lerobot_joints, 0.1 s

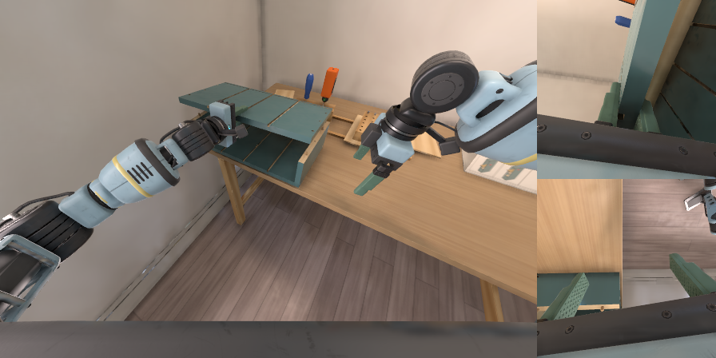R joints 117 51 -75 109 94 -92 -15, 500 -219 175, 5 17 -98, -96 29 0, 109. L joints 89 31 -62 93 11 -32 141, 725 79 196, 88 -46 -16, -14 8 -99, 18. Torso joints 355. Base. Head 0 50. Camera 210 0 491, 64 0 -77, 0 -100 0
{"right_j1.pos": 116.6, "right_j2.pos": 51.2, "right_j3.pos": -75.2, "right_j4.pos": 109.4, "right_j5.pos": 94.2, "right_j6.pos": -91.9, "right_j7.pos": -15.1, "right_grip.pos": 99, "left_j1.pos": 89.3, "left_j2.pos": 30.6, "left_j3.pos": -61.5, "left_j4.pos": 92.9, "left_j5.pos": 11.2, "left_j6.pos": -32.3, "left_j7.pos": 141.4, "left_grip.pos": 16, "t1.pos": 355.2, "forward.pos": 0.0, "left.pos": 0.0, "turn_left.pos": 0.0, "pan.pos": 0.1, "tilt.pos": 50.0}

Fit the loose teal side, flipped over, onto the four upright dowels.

{"right_j1.pos": 116.5, "right_j2.pos": 51.4, "right_j3.pos": -75.2, "right_j4.pos": 109.7, "right_j5.pos": 94.2, "right_j6.pos": -91.9, "right_j7.pos": -15.0, "right_grip.pos": 99, "left_j1.pos": 100.8, "left_j2.pos": 33.3, "left_j3.pos": -65.8, "left_j4.pos": 96.2, "left_j5.pos": 28.1, "left_j6.pos": -41.8, "left_j7.pos": 136.3, "left_grip.pos": 0, "t1.pos": 355.6, "forward.pos": 0.1, "left.pos": 0.0, "turn_left.pos": 0.0, "pan.pos": 0.1, "tilt.pos": 50.0}
